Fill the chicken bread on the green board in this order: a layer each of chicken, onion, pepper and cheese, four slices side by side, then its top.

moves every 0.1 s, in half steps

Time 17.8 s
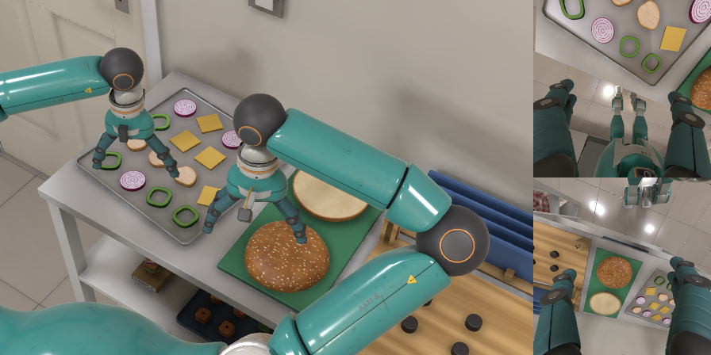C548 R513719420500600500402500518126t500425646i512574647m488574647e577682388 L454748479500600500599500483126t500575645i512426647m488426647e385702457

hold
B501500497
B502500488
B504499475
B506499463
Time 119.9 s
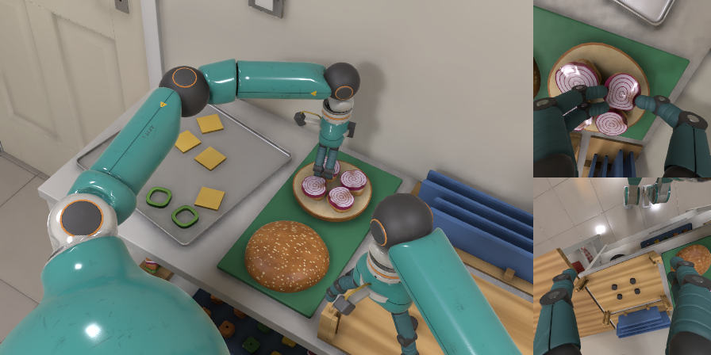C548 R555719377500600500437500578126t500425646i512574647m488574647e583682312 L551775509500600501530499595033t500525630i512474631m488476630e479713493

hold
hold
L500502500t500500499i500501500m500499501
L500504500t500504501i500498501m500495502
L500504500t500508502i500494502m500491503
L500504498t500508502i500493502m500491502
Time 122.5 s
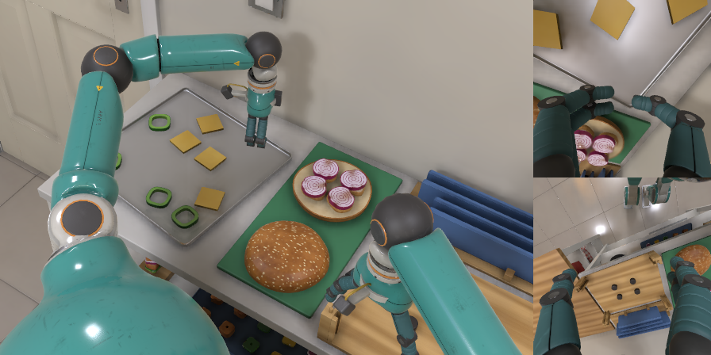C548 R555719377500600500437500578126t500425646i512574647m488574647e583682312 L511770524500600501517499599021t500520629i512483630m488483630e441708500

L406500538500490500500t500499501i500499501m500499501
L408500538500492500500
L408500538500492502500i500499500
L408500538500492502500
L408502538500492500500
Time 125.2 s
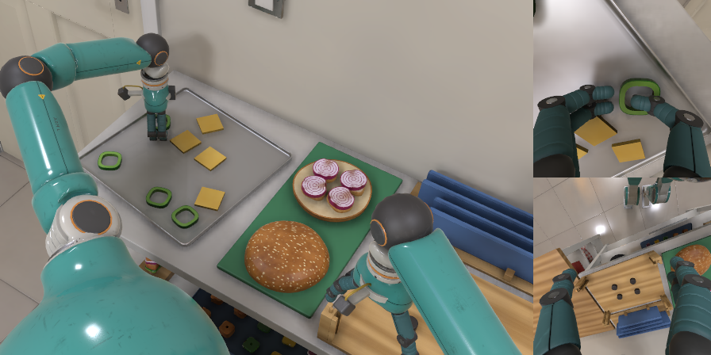C548 R555719377500600500437500578126t500425646i512574647m488574647e583682312 L456789545500600501496499600020t500519630i512482631m488482631e408710492

hold
Lt500495500i500504500m500505500
Li500505500
L500500500t500495500i500505500m500505500
Lt500496500i500505500m500505500
Lt500497500i500505500m500505500
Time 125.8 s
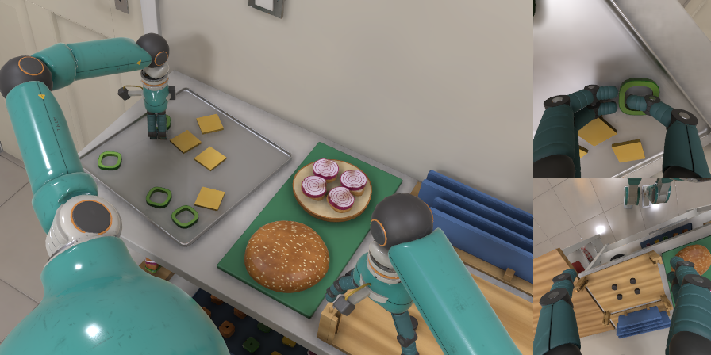C548 R555719377500600500437500578126t500425646i512574647m488574647e583682312 L456789545500600501496499600009t500514630i512488631m488487631e408710492

Lt500497500i500505500m500505500
Lt500496500i500505500m500505500
Lt500496500i500505500m500505500
Lt500496500i500505500m500506500
Lt500500499i500506499m500506499
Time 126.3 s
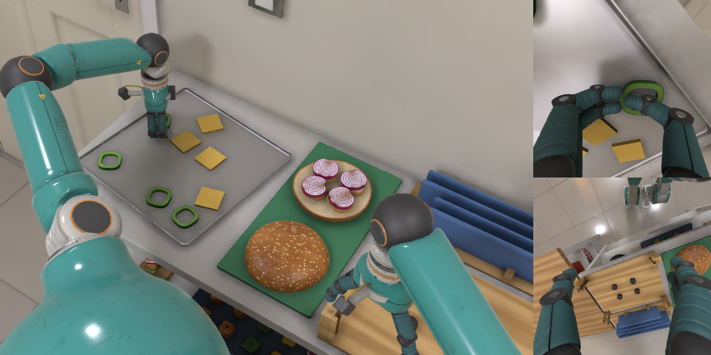C548 R555719377500600500437500578126t500425646i512574647m488574647e583682312 L456789545500600501496499600000t500510630i512493632m488493632e408710492

Li500506499m500507499
Lt500498498i500502498m500502498
hold
L500498500
L500494500
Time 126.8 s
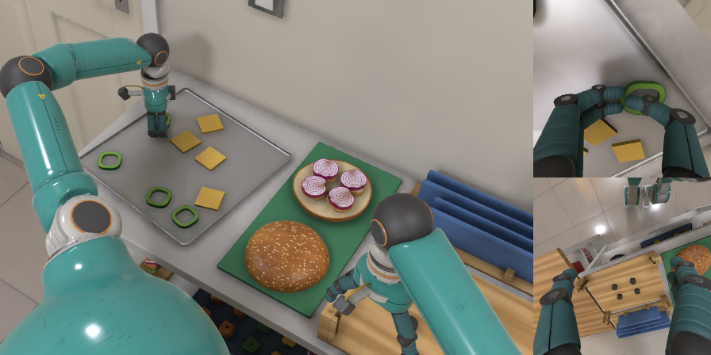C548 R555719377500600500437500578126t500425646i512574647m488574647e583682312 L456789545500600501496499600000t500511630i512495631m488494631e408710492

L500490500m500502499
L500484500
L500478500
L500476500
L500476500
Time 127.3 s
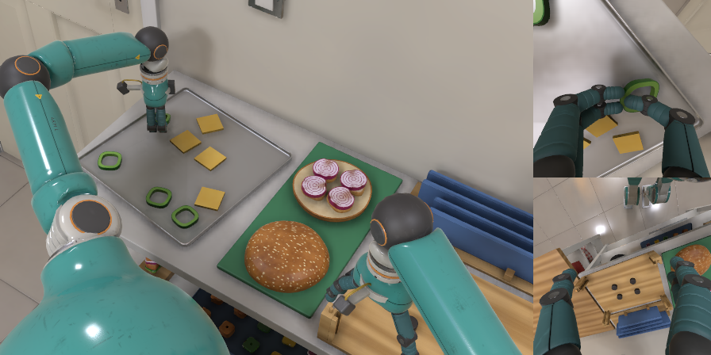C548 R555719377500600500437500578126t500425646i512574647m488574647e583682312 L456784545500600501497499600000t500511630i512495631m488494631e407709491

L500480500
L498490500
hold
L500500500
hold
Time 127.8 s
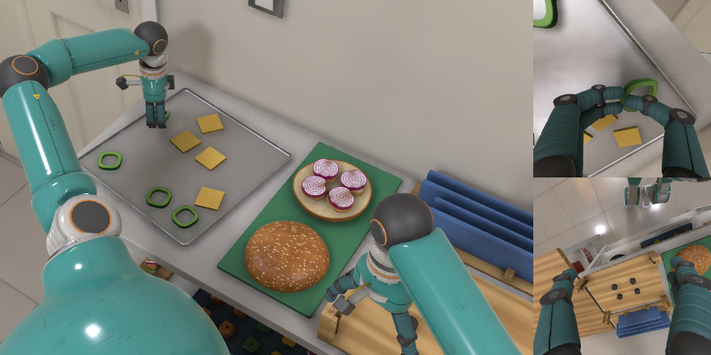C548 R555719377500600500437500578126t500425646i512574647m488574647e583682312 L455782545500600501496499600000t500511630i512495631m488494631e407708491

L502498500
L502486500500506500500
L504470499500514500500
L515452493500522500500
L529442485500526500500
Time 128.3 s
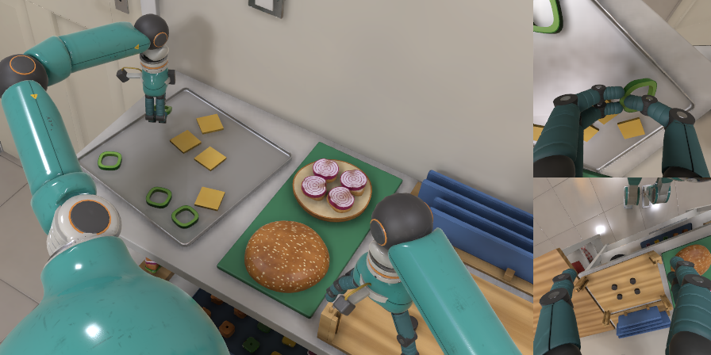C548 R555719377500600500437500578126t500425646i512574647m488574647e583682312 L457775545500600501506499600000t500511630i512495631m488494631e406708491

L552446476500528500500
L574456467500528500500
L588474461500528502500e545496518
L593492458500526500500
L594498456500526500500
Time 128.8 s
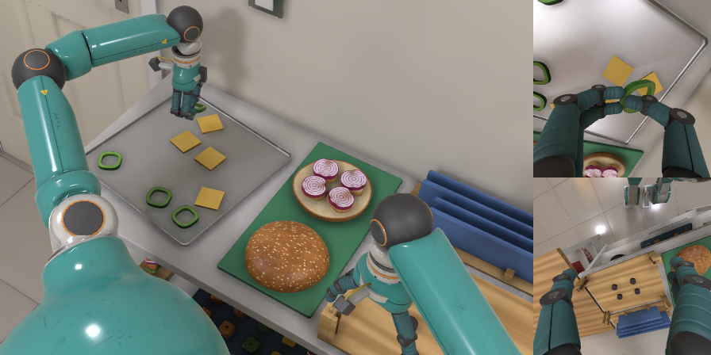C548 R555719377500600500437500578126t500425646i512574647m488574647e583682312 L477766536500600501532499595000t500511630i512495631m488494631e415707495

L593502456498528500500
L593500456498528500500
L593500456500526498500
L595500458500528498500
L595500458500528500500e578498509
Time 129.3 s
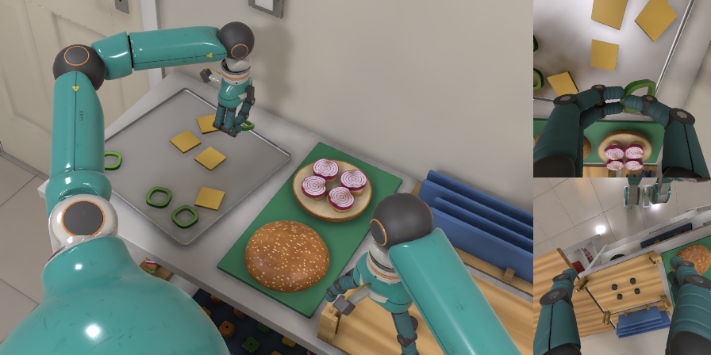C548 R555719377500600500437500578126t500425646i512574647m488574647e583682312 L503766524500600501556499583000t500511630i512495631m488494631e433708500

L594500456500526500500e581496504
L594500456500528498500e580500500
L593502456500528498500
L593500456500526500500
L593500456500526500500
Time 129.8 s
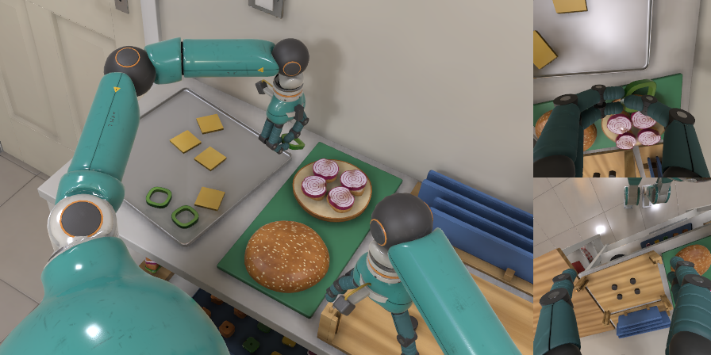C548 R555719377500600500437500578126t500425646i512574647m488574647e583682312 L527766514501600500573499568000t500511630i512495631m488494631e456708499

L593500456502528498500
L593500458502528498500
L591500459500526500500
L581506461500522500500
L568516466500518500500
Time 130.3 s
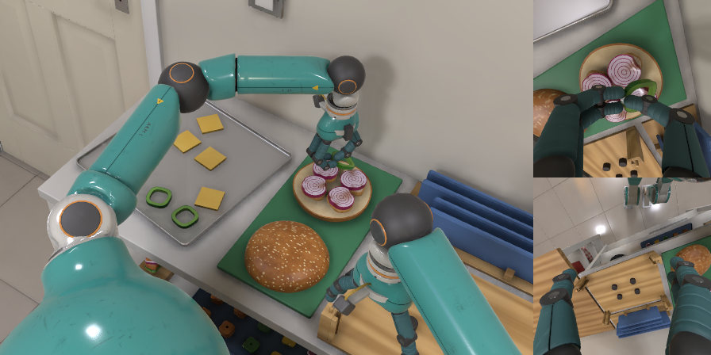C548 R556719377500600500437500578126t500425646i512574647m488574647e583682312 L554767502500600500589500546000t500511630i512495631m488494631e481711492

L540526478
L512534489
L497532497502500498500
L495526497
L498518498
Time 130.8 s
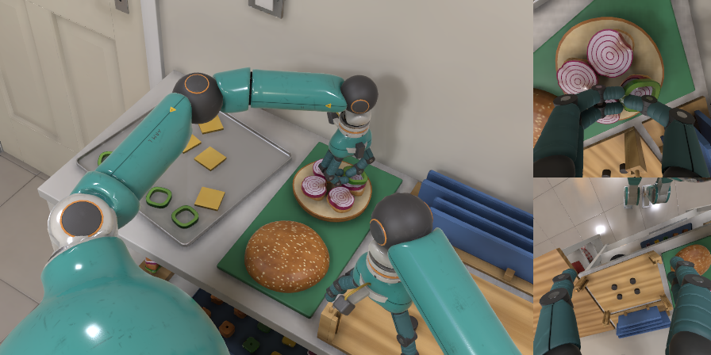C548 R555719377500600500437500578126t500425646i512574647m488574647e583682312 L559774498501600501591499542000t500511630i512495631m488494631e485715490

L498512500
hold
L500502500
hold
hold
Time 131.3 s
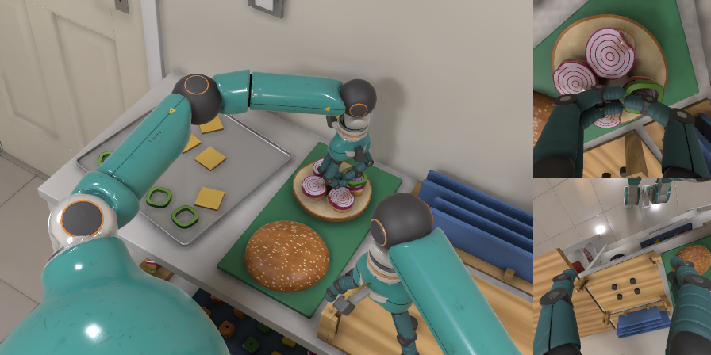C548 R555719377500600500437500578126t500425646i512574647m488574647e583682312 L559776498501600501591499542000t500511630i512495631m488494631e485715491

hold
L500498500t500500499i500498500m500498500
L500496500t500505500i500492500m500492500
L500494500t500508500i500488500m500488499
L500492500
L500488500
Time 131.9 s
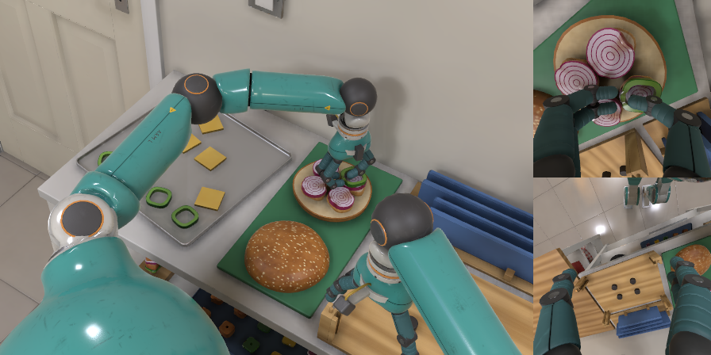C548 R555719377500600500437500578126t500425646i512574647m488574647e583682312 L559775498501600501591499542015t500517630i512485631m488485630e485715491

L500484500t500502500
L500480500
L500476500e501480496
L496474501
L478476501500504500500
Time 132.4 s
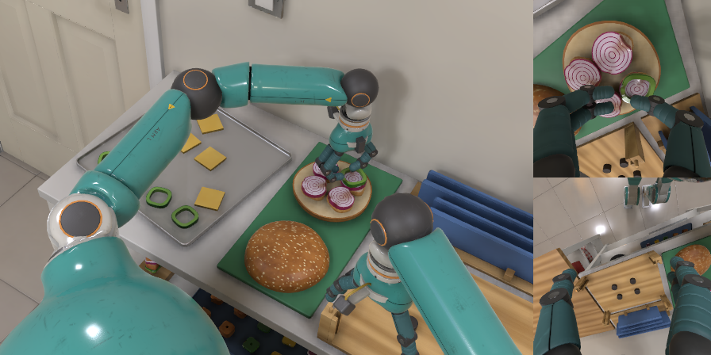C548 R555719377500600500437500578126t500425646i512574647m488574647e583682312 L559770499501600501591499542020t500519630i512482631m488482630e484711490

L452482499500510500500
L430488500500514500500
L416496499500516500500
L407500499498518502500
L403500500498518502500
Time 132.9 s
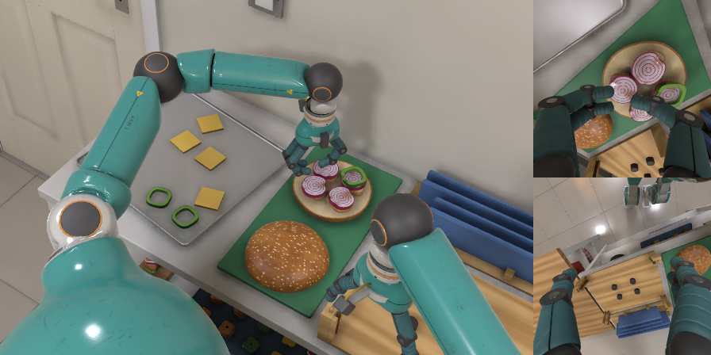C548 R555719377500600500437500578126t500425646i512574647m488574647e583682312 L539766498501600501596499529020t500519630i512482631m488482630e465708498

L403500498500518500500
L403500498500518500500
L401500498498518502500
L403500500498518502500
L403500500498518500500
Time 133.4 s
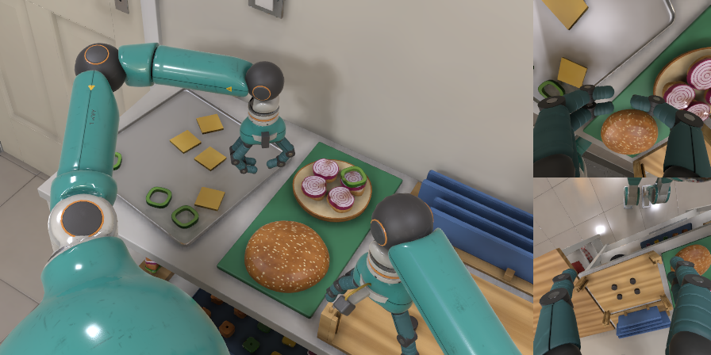C548 R555719377500600500437500578126t500425646i512574647m488574647e583682312 L513766496501600501599499513020t500519630i512482631m488482630e438707500

L403500498498518500500
L403500498500518502500
L403500500500518502500
L403502500500518502500
L403504498498516500500
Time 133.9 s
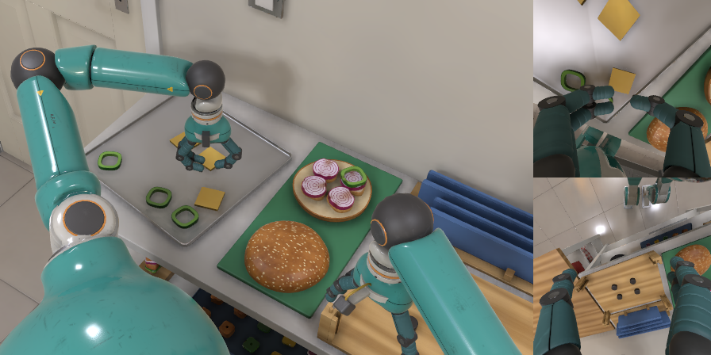C548 R555719377500600500437500578126t500425646i512574647m488574647e583682312 L486766495501600501600499495020t500519630i512482631m488482630e411706493

L403510498498516500500
L405518499500518502500
L412532500500518502500e426502445
L422542499498518500500e437506449
L444546498500518500500
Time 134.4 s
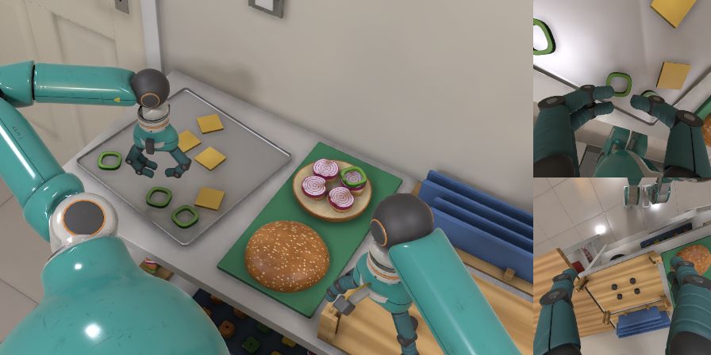C548 R555719377500600500437500578126t500425646i512574647m488574647e583682312 L461773494501600500598499479020t500519630i512482631m488482630e389705477

L465544500500518502500
L482534500500514502500
L494524499500510500500
L498512500500506500500
hold
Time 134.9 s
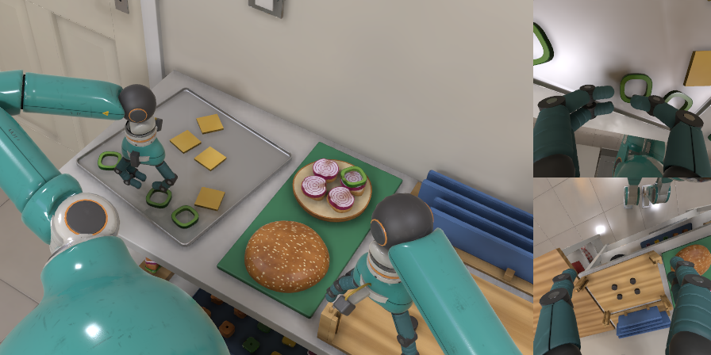C548 R555719377500600500437500578126t500425646i512574647m488574647e583682312 L456781494501600500595499467020t500519630i512482631m488482630e386705474

hold
hold
L500510500
L500522498
L500530498
L500532498500498500500
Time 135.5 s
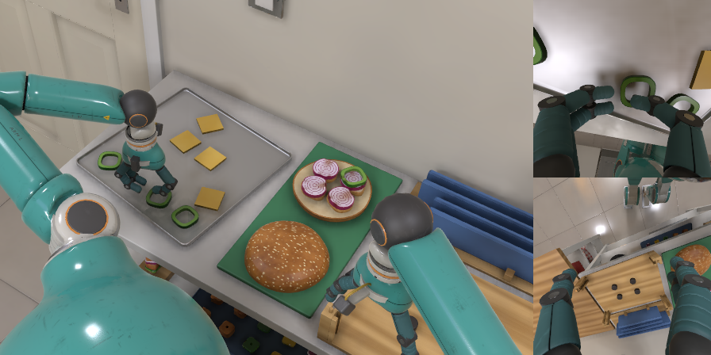C548 R555719377500600500437500578126t500425646i512574647m488574647e583682312 L456785494501600500595499467020t500519630i512482631m488482630e387705475

L500526498
L500516500
L500508500
hold
hold
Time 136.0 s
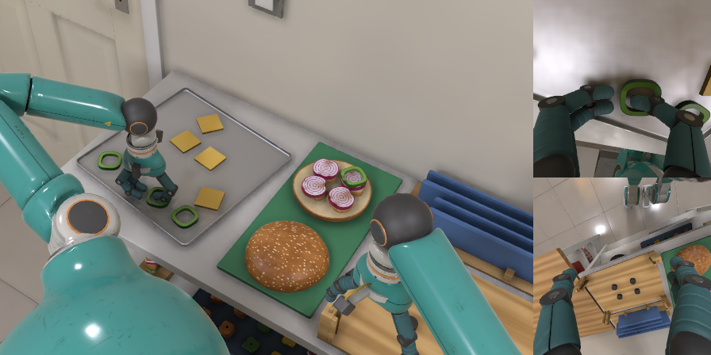C548 R555719377500600500437500578126t500425646i512574647m488574647e583682312 L456789494501600500595499468020t500519630i512482631m488482630e388705476

Lt500495500i500504500m500504500
Lt500494500i500505500m500505500
Lt500494500i500505500
Lt500496500i500505500m500505500
L500500500t500497500i500505500m500505500
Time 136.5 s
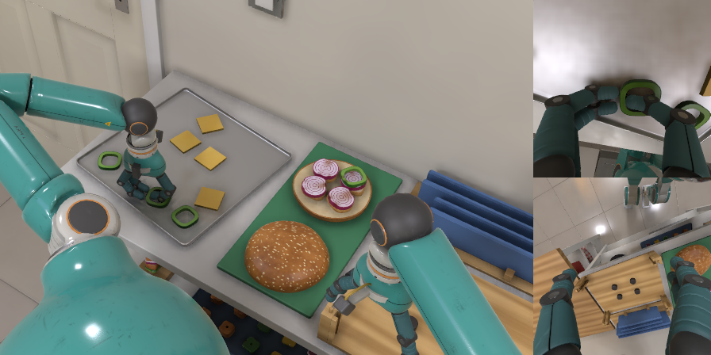C548 R555719377500600500437500578126t500425646i512574647m488574647e583682312 L456789494501600500595499468007t500512630i512488631m488488630e388705476

Lt500497500i500505500m500505500
Lt500497500i500505500m500505500
Lt500496500i500505500m500505500
Lt500496500i500505500m500505500
Lt500500499i500506499m500506499
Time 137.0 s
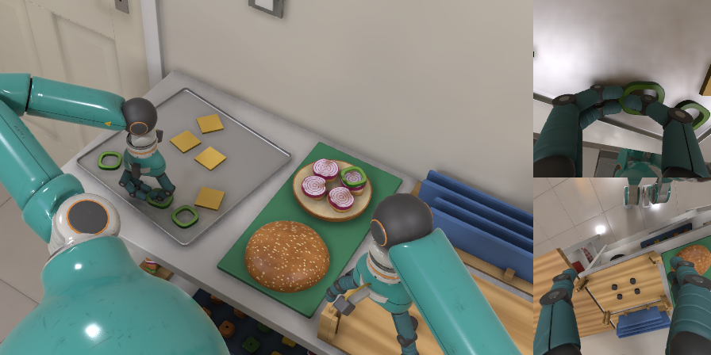C548 R555719377500600500437500578126t500425646i512574647m488574647e583682312 L456789494501600500595499468000t500510631i512493632m488493632e388705476

Li500506499m500506499
Lt500500499i500506499m500506499
Lt500497499i500501499m500501499
hold
Li500501498
L500498500m500502499
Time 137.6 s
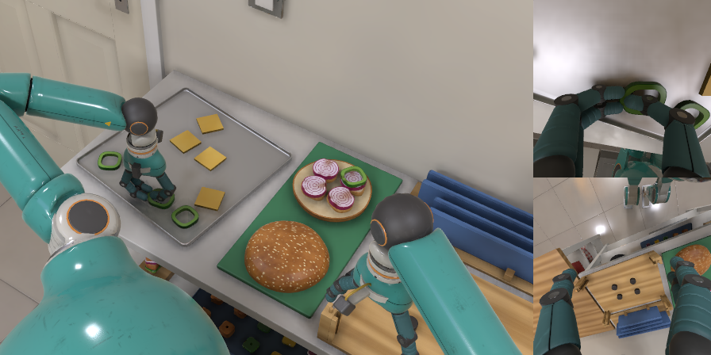C548 R555719377500600500437500578126t500425646i512574647m488574647e583682312 L456789494501600500595499468000t500511630i512495631m488494631e388705476

L498494500i500502499
L500490500
L500484500
L500478500
L500476500e492506494
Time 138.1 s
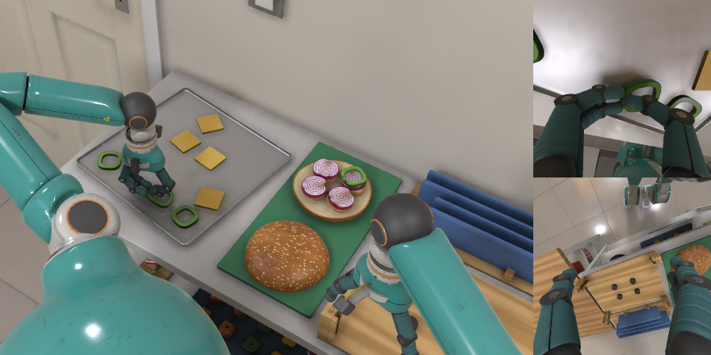C548 R555719377500600500437500578126t500425646i512574647m488574647e583682312 L456785494501600500595499468000t500511630i512495631m488495632e387704475

L500478500
L500482500
L500488500
hold
hold
